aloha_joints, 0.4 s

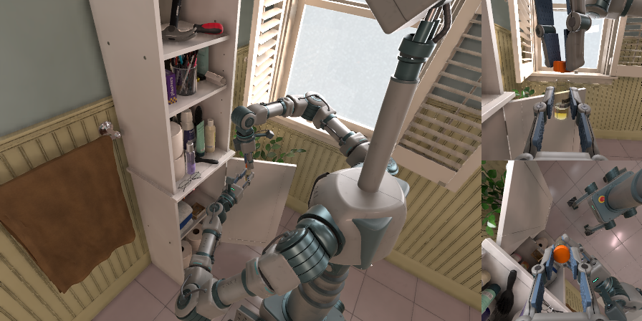R joints 111 16 -91 95 106 -103 -160, 449 -31 949, -10 -18 -98, -86 51 -1, 27. L joints 38 39 -55 112 -31 22 -99, 448 -32 886, 20 -96 18, -98 -20 0, 24. Torso joints 247. Base. Camera -41 615 1638, 49 -59 -64, -72 -69 9
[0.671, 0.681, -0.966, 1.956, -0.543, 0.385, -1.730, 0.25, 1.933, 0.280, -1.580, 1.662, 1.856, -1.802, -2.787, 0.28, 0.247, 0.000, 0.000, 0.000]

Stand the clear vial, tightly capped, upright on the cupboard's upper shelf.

[0.675, 0.677, -0.971, 1.956, -0.546, 0.380, -1.728, 0.16, 1.933, 0.287, -1.579, 1.670, 1.855, -1.802, -2.784, 0.17, 0.247, 0.000, 0.000, 0.000]
